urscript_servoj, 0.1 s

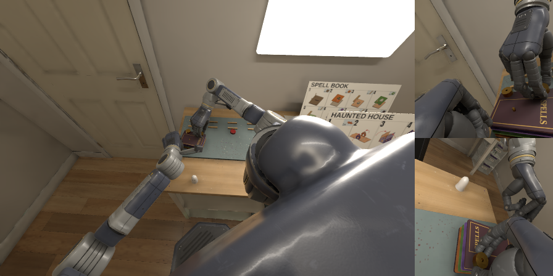R joints 60 64 -73 60 99 -100 -104, 465 -340 68, 2 6 -100, -21 98 6, 20, tips 15 29 124, 24 63 125, 6 65 125, -10 40 66, -21 39 59. L joints -11 41 -67 82 -11 -58 72, 475 -219 82, 29 -34 -89, -87 31 -40, 0, tips 21 -44 80, 18 -46 124, 6 -43 74, -10 -40 66, -22 -39 60. Torso joints 572. Base. Head -41 52. Camera 90 -52 627, 46 -41 -79, -66 -75 0
servoj([1.0495, 1.1190, -1.2654, 1.0407, 1.7201, -1.7431, -1.8138]) # right
rq_move(202) # right
set_thumb([0.015, 0.029, 0.124]) # right
set_index([0.024, 0.063, 0.125]) # right
set_middle([0.006, 0.065, 0.125]) # right
set_ring([-0.010, 0.040, 0.066]) # right
set_little([-0.021, 0.039, 0.059]) # right
servoj([-0.1886, 0.7144, -1.1697, 1.4256, -0.1997, -1.0094, 1.2505]) # left
rq_move(255) # left
set_thumb([0.021, -0.044, 0.080]) # left
set_index([0.018, -0.046, 0.124]) # left
set_middle([0.006, -0.043, 0.074]) # left
set_ring([-0.010, -0.040, 0.066]) # left
set_little([-0.022, -0.039, 0.060]) # left
set_torso([0.572])
set_base([0.000, 0.000, 0.0000])
set_head([-0.7202, 0.9021])

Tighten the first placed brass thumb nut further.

servoj([0.9602, 1.1700, -1.3014, 0.9472, 1.7293, -1.8333, -2.0306]) # right
rq_move(250) # right
set_thumb([0.016, 0.047, 0.118]) # right
set_index([0.023, 0.053, 0.122]) # right
set_middle([0.005, 0.054, 0.121]) # right
set_ring([-0.010, 0.040, 0.063]) # right
set_little([-0.021, 0.039, 0.057]) # right
servoj([-0.1876, 0.7132, -1.1703, 1.4248, -0.2009, -1.0075, 1.2511]) # left
rq_move(254) # left
set_index([0.017, -0.048, 0.125]) # left
set_little([-0.022, -0.039, 0.061]) # left
set_base([0.000, 0.000, -0.0002])
set_head([-0.7190, 0.9020])
